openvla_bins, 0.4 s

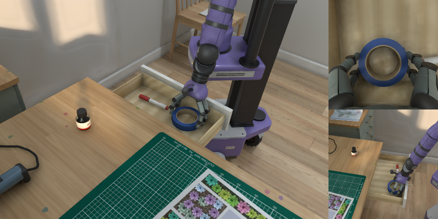R 87 27 1072, -24 86 44, -79 -44 43, 101, tips 19 -59 147, 18 58 147, -18 59 147, -18 -59 147. Camera 1373, 6 -75 -66

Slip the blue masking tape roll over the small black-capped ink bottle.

128 124 124 128 128 128 168 128 136 129 128 116 128 128 116 128 128 141 128
